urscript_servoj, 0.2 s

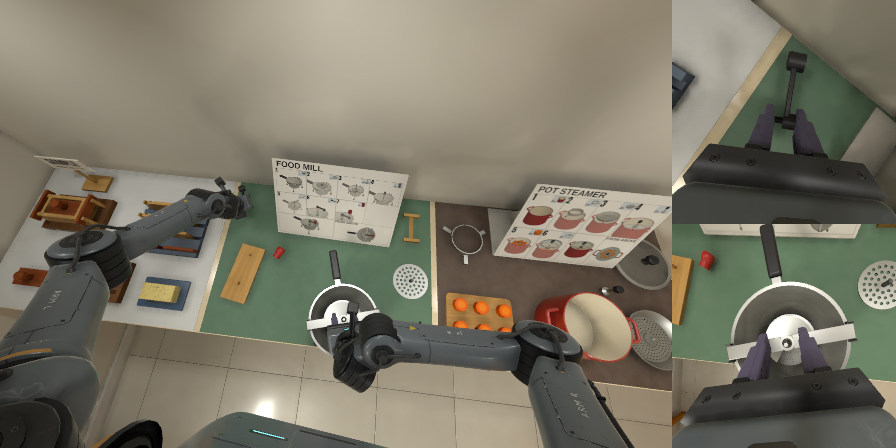R joints 39 24 -99 120 -55 -81 -42, 239 -6 175, 43 16 -89, 33 -95 -2, 40. L joints 45 43 -84 56 -25 -23 -60, 561 434 46, 41 17 -90, 49 -87 6, 29. Torso joints 696. Base. Camera 215 11 942, 36 7 -93, 20 -98 0
servoj([0.6851, 0.4188, -1.7339, 2.0902, -0.9664, -1.4069, -0.7253]) # right
rq_move(146) # right
servoj([0.7778, 0.7465, -1.4658, 0.9814, -0.4402, -0.4090, -1.0464]) # left
rq_move(177) # left
set_torso([0.696])
set_base([0.000, 0.000, 0.0000])

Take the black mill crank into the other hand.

servoj([0.5889, 0.4523, -1.6396, 2.1441, -0.9284, -1.4965, -0.6703]) # right
servoj([0.7016, 0.9248, -1.3614, 1.2867, -0.4166, -0.4038, -0.8559]) # left
rq_move(255) # left
